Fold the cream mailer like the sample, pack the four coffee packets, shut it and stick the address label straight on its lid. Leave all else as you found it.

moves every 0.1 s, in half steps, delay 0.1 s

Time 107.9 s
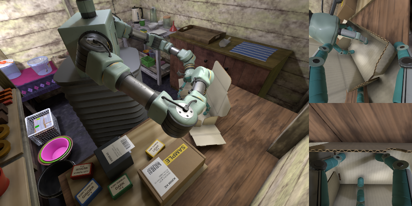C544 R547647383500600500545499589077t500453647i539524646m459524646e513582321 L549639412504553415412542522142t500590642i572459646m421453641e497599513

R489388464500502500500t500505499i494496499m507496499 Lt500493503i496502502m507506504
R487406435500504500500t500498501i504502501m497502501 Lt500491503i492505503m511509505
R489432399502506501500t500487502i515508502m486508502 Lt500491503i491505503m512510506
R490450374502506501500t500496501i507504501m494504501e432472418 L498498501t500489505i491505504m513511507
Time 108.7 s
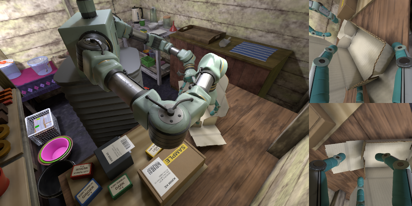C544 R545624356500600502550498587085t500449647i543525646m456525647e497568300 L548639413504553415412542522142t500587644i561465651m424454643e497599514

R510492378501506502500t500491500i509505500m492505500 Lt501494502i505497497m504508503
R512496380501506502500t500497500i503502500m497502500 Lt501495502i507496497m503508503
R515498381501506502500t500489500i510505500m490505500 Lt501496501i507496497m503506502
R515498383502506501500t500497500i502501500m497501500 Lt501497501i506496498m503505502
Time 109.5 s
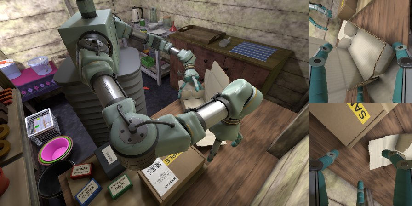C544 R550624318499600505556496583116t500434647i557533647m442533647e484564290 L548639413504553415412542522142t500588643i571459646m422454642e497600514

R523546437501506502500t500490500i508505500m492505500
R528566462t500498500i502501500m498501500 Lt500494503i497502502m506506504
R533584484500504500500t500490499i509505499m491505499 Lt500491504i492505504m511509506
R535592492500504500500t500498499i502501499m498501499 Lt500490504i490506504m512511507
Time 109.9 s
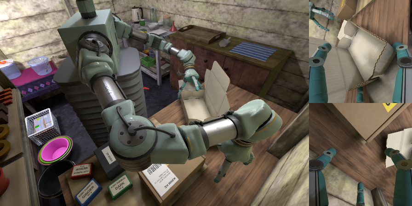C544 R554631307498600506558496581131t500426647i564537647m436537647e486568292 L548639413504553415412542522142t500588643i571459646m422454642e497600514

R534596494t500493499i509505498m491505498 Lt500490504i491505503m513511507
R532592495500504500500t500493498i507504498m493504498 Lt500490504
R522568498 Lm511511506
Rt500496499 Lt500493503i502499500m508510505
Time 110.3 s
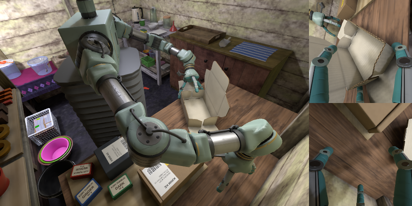C544 R560646306497600507560496580142t500417645i573542645m427542645e492576298 L548639413504553415412542522142t500587644i561465650m424453643e497600514

Lt501495502i505497498m505509503
Lt501496502i507496498m503508503
Lt501496501i507496497m503506502
Lt501497501m503505502
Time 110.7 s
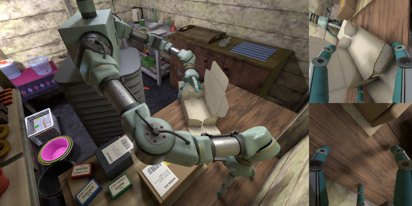C544 R561650306498600506560496580142t500415645i574542645m426542645e493577298 L548639413504553415412542522142t500588644i566462648m423454642e497599514

Li504498498m503504502
hold
R499494502 L497496503i503499499m503503502
Lt500497501i502499499
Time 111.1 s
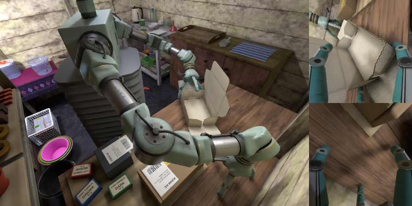C544 R561650306498600506560496580142t500415645i574542645m426542645e493577298 L548639413504553415412542522142t500589643i571459646m422454642e497600514

hold
Lt500495502i499500500m504505503
Lt500492503i494503502m508508504
Lt500491504i492505504m510509506
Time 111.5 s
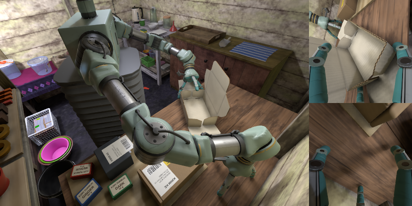C544 R561649306498600506560496580142t500415645i574542645m426542645e493577298 L548639413504553415412542522142t500588643i571459646m422454642e497600514

Lt500491504i492505503m511510506
R497496503 Lt500490504i493504502m512511506
R505496515499488498500 Li495503501
R514494531498474499500 Lt500491503i499500500m510510505
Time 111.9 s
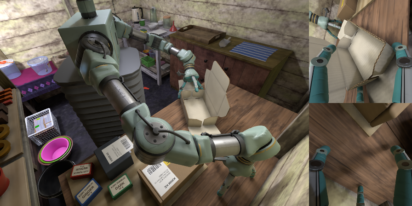C544 R561649306498600506560496580142t500415645i574542645m426542645e493577299 L548639413504553415412542522142t500587644i562464649m423454642e497599514

R524494545495460497500 Lt500494502i503498499m507509504
R526492553495456497500t500504502i497499502m503499502 Lt501495502i506496499m504508504
R518488553500466500500t500507503i496498502m504498502 Lt501496502i507496498m503507503
R505482551508480506500t500506501i498499501m502499501 Lt501497502i506497498m503506503
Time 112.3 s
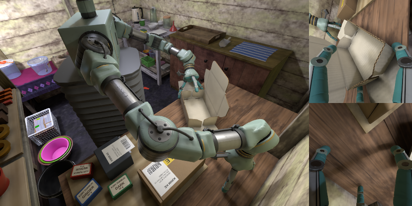C544 R565649312498600504543497590142t500417646i573542645m427542646e497578302 L548639413504553415412542522142t500587644i566462649m423454642e497599514

R496466549514492511500t500504500i496497500m504497500 Lt500497501i504498498m503505502
R491450547516498512500t500499500i496498502m504498502 Li504498498m503504502
R486438546516506512500t500509503i484491504m516491504 Lm503503502
R481434547518516511500t500517504i476486505m524486505 Lt500497501
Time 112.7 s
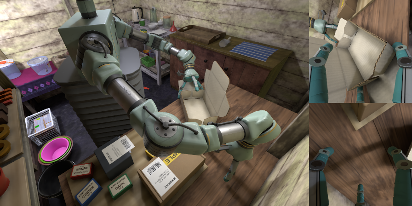C544 R565644320493599510538493592141t500421647i568539647m432539647e499576303 L548639413504553415412542522142t500588643i571459646m421454642e497599514

R474440545518528511500t500524504i468482503m532482503
R469448545517538509500t500521501i472484499m528484499 Lt500496502m505504503
R464456542515544508500t500517499i480489497m521488497 Lt500494503i496502501m508506504
R463462542515548508500t500514497i485492495m515491495 Lt500492504i493504503m510508506
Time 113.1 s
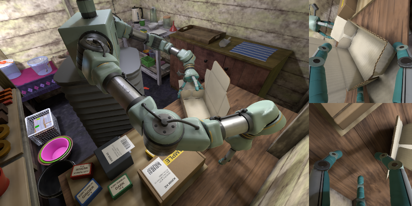C544 R561636327489597521552488585072t500447651i534519651m466520650e497572300 L548639413504553415412542522142t500589643i571459646m421453642e497599514

R464468546516550506500t500504498i498499498m502498498 Lt500491504i492504503m511509506
R463474551516552506500t500501498i507504499m493504499 Lt500490504m511510506
R464486554518550503500t500488498i523513500m478513500 Lt500491503m510510505
R464498561516548504500t500502499i510505500m494504499 Lt500492503i500500501m508509505
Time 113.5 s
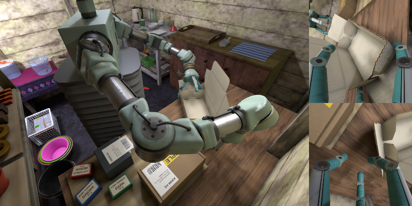C544 R556630334493595531573483566059t500454648i527516647m469518648e491570295 L548639413504553415412542522142t500588644i564463649m423453642e497599514

R473508556513534502500t500501499i513506499m494504499 Lt500494502i503499499m507508504
R483508549t500500499i510505498m496502499 Lt500495502i505498498m505508503
R492502538504508501500t500492499i516509498m490505499 Lt501496502i505497498m504506503
R496502535t500498500i509505499m497502500 Lt500496502i505497498m503505503
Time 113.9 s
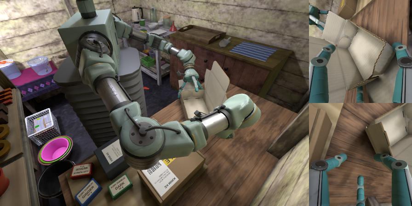C544 R552631342498592538584481551081t500452647i543525646m459524647e488571293 L548639413504553415412542522142t500588643i567462648m422454642e497599514

R497502538504500501500t500497500i508504499m496502500 Lm503504502
R496502543506500500500 Lt500497501i503498498
R497500553508500500500i503501500
R495496562508500500500i500500501 Lm503503502
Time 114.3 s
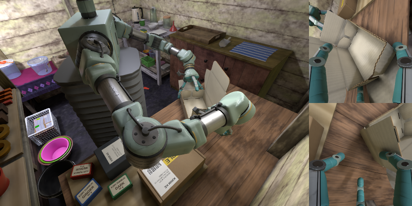C544 R552632348498591540584480550094t500448647i552529645m454526647e489572295 L548639413504553415412542522142t500589643i571459646m422454642e497599514

R495494568508500500500i499500501 Lt500494502i498501501m505505503
R495492568508500500500t500501500i497499501m501500500 Lt500492504i495503503m508507505
R494494571t500503500i496498501m504498500 Lt500491504i492505504m511508506
R494498571500500500500t500507499i493496500m509495499 Lt500489505i491505504m514510507
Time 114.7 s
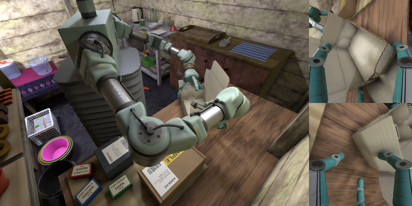C544 R552632358498590544584478549089t500447647i545526646m454526647e492574297 L548639414504553415412542522142t500588643i569460647m421454642e497599514

R496502556t500499500i502501501m500500499 Li492504502
Rt500498500i505503500m497501500 Li495503501
Ri508505501 Lm512510506
R497498505i507504500 Lt500492503i503499499m509509505
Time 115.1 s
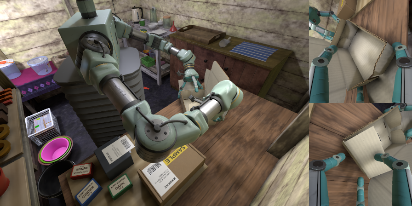C544 R551632366498590544585478549085t500449646i543524646m456525646e494575299 L548639414504553415412542522142t500587644i560465650m423454642e497599514

Lt500494502i506497498m507508504
Ri504502500 Lt500496502i508496498m505507504
R496502507498500499500 Lt500497501i508495497m504506503
R497512518493500498500 Lm504505503
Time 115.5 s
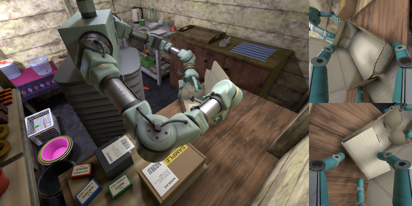C544 R551632366498590544585478549089t500448646i547527646m455526647e494575299 L548639413504553415412542522142t500588644i566462648m422454642e497599514

R497524524487500500500i501501500m501500500 Li504497498m504504502
R497534524479500500500 Lt500497501
R497538518475500499500t500503500i496498500m503499500 Li502499499m504503502
R498536509472500498500e534504530
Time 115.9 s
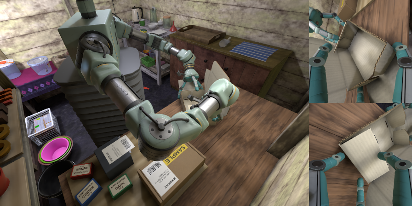C544 R551636368498592538584481550089t500448646i547527646m455526647e498577302 L548639413505553415412542522142t500589643i571459646m421454642e497599514

R497532505475500499500t500505500i495497500m504498500 Lt500494503i497502501m507505504
R498526501477500499500t500505500m504498500 Lt500491504i492505503m511508506
R498522499481500499500t500505500i490494500m504497500 Lt500490504i490506504m513510507
R498518499485500498500t500505500i499499500m504498500
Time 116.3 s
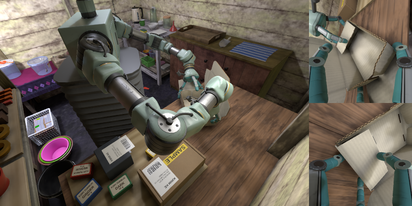C544 R551641369499597526584487552081t500453646i545526646m459524647e501577305 L548639413504553415412542522142t500587644i567461648m422454642e497599514

R497514497489500499500t500505500i501501500m504498500 Li497502501m511510505
R497510497491500498500t500505500m504498500 Lt500492503m509510505
R497508497492500500500t500505500m509495500 Lt500494502i503498499m508509504
R499506498489500499500t500505500m504497500 Lt500495502i505497498m506508504
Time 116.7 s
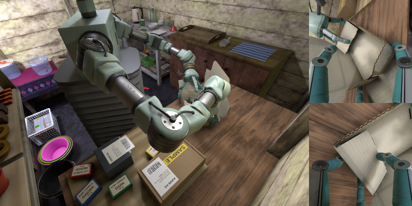C544 R551644368500598520584490553074t500459647i545526646m463521647e502577306 L548639413504553415412542522142t500587644i562464649m423453642e497599514

R499504498489500499500t500510500m509495500 Lt500496502i506496498m505507504
R499502498489500499500t500505499i491495500m506497498 Lt500497502i506496498m504506503
R497502497492500500500 Lt500497501i505497498m504505503
Rt500504498i487493499m506497498 Lm503504502
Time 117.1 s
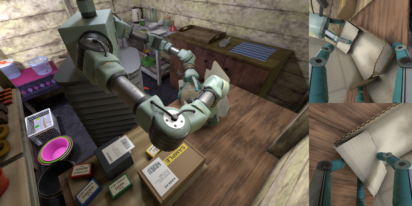C544 R551645367500599515584492553061t500467646i544525646m472516646e503577308 L548639413504553415412542522142t500588644i569460647m422454642e497599514

Rt500505499 Li503499499
R498498499i491495499 Lt500497501i502499499m503503502
R498498499t500503500i493495499m504498499
R499498498t500503500i493496499m504498499 Lt500494503i497502501m506506504
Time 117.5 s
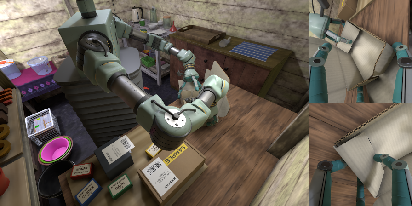C544 R551645367499599513584493554052t500470645i537522646m475514645e504577308 L548639413505553415412542522142t500588643i572459646m422454642e497599514

Rt500503500i493496499 Lt500492504i492505503m510509506
R498498499t500503500i493496499m504498500 Lt500490504i490506504m513510506
R498498499t500503500i492496499m504498500 Li493504503m511510506
R498498499506500500500i492496499 Lt500493503i498501501m509509505
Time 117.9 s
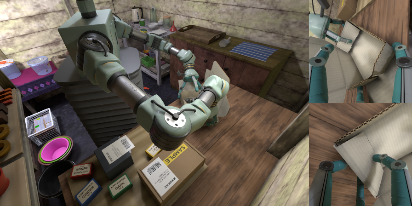C544 R551645367499599513584493554047t500472646i536521646m477513645e503577308 L548639413505553415412542522142t500587644i564463649m423453642e497599514

R498496499511500501500t500503499i492496499m504498499 Lt500494502i501499499m507509504
R497496497515500500500t500504499i492496499m504498499 Lt500495502i504498499m506508504
R497496497516500499500i493496499m504498499 Lt500496501i505497498m504507503
R498496499516500499500m504499499 Lt500497501i505497498m503507503
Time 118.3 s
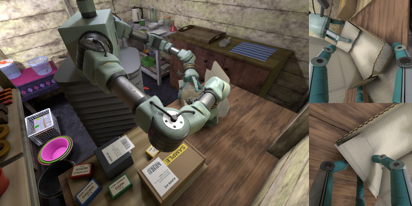C544 R551645366499598518584491553042t500475645i533519646m479511645e501578306 L548639413504553415412542522142t500587644i565463649m423453642e497599514

R498496499519500501500t500503499i493496498m504499499 Li505497498m503506502
R498496499519500501500 Lt500497501m503505502
R499496498521500500500t500503500 Li503498499m503504502
R499496498523500499500i494496499 Lt500497501
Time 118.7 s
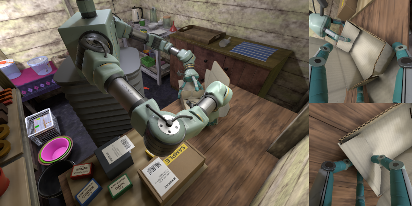C544 R551645366499596528584486552039t500476645i531519646m480510645e498578303 L548639413504553415412542522142t500588643i571460647m422454642e497599514

R499496498523500499500 Lt500497502m504504503
R497496497523500501500t500503499i493496499m505499499 Lt500494503i497502501m507506504
R497496497523500501500t500504499i492495498m506498499 Lt500492504i492504503m511509506
R497496497523500501500t500505498i490494497m507498498 Lt500490503i490505503m512510506
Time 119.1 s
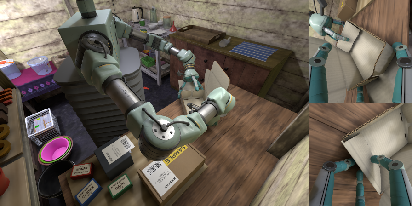C544 R551645366498592540584480550037t500478645i531518646m481509645e495579301 L548639413504553415412542522142t500588644i570460647m422454642e497599514

R498496499523500499500t500506498i489494497m509497497 Lt500491503i493504502
R498496499523500499500t500507498i488493497m510497497 Lt500492503i498502501m510509505
R498496499521500500500t500507498i487493496m510497496 Lt500493503i501500500m508509505
R498496501t500508498i487492496m511497496 Lt500494502i504498499m506508504
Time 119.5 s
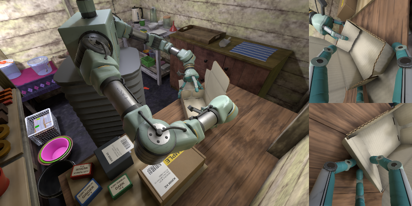C544 R551645365498586550584475547030t500481645i528516646m484506644e492581299 L548639414504553415412542522142t500587644i563464649m423454642e497599514

Rt500508497i486492495m511497496 Lt500495502i505497498m504507503
Rt500509497i485491494m511497496 Lt501496502i506497498m504506503
Rt500509497i485491494m511497496 Lt500497502i505497498m504505503
Rt500509497i484491493m510497496 Li504497498m504504502
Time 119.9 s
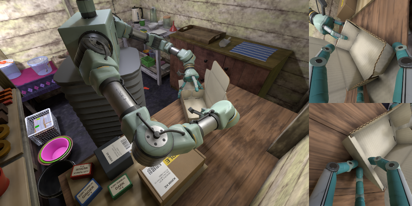C544 R551645365497584554584473546019t500486644i524514646m490502642e492581299 L548639414504553415412542522142t500588643i568461648m422455642e497599514

Rt500510496i482489492m511497495 Lm504503502
Rt500511495i481488491m511497495 Lt500496501i502499499
Rt500511495i480487491m510498495 Lt500497501i502499499m503503502
R498496507496500499500t500506497i483489493m505501498 Lt500495502i499501501m506504504
R498496509489500499500t500495501i491494497m494507503 Lt500493503i495503502m509507505
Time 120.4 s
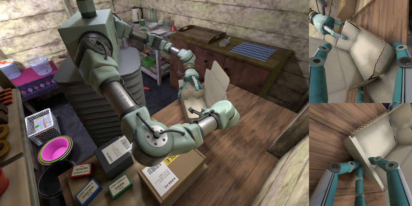C544 R551645365497584554584473546014t500488644i524515646m494499640e492581299 L548639414504553416412542522142t500589643i572459646m421454641e497599514

R497496509483500499500t500488503i497497500m485512506 Lt500490504i489506504m514510507
R497496509479502500500t500487503i498498500m483513507 Lt500490504
R496498507477502499500t500488502i498499500m485513505 Lt500490504
R497500505475500499500t500492501i497499500m490511503 Lm511510506
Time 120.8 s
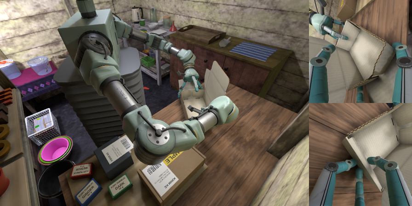C544 R551645366498588547584476548032t500477646i524513647m480508646e494580300 L548639414505553416412542522142t500587644i562464649m423454642e497599514

R497500505468500499500t500495501m494508502 Lt500492503i501500500m510510505
R498500507462500499500i497499499m498503500 Lt500494502i504498499m507509504
R498500509456500499500t500506498i492495497m509495497 Lt500496502i506497498m505508504
R498498509453500497500t500512496i487492494m516490494 Li507496497m504507503
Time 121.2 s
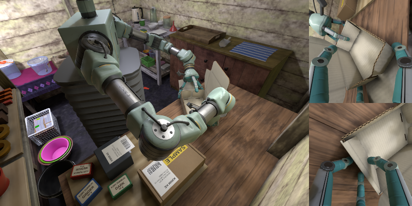C544 R551645366498595531584484552042t500471647i523514647m474517648e499578304 L548639413504553415412542522142t500587644i563463649m423454642e497599514

R498498507464500498500t500515494i483490492m520488491 Lt500497502i506497498m503506503
Rt500508497i490494495m512493495 Lt500497501i505497498m503504502
Rt500506498i490495496m508497497
Rt500506498i489494496m507499498 Li502499499m503503502
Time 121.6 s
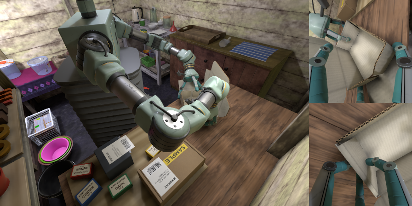C544 R551645366500599514584493554025t500479645i520511645m484506643e503577307 L548639413504553415412542522142t500588644i570460647m422454642e497599514

Rt500512496i483490492m513496494 Lt500497501i502499499
R499498502t500516492i477487487m519492489
Rt500518491i474485485m521491487 Li500499500
Rt500519490i472483482m522492486 Lt500494503i497502502m507506504
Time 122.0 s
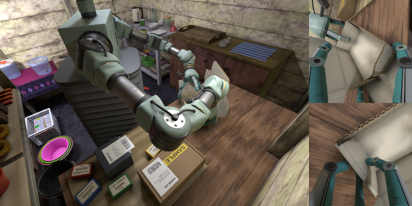C544 R551645366500599513584493554020t500481644i519511645m488501641e503577307 L548639413504553415412542522142t500588643i572459646m421454642e497599514

Rm519496489 Lt500493503i493504503m510508505
Rm517499490 Lt500490504i489506504m514510507
Ri471483481m515500491
Ri471482481
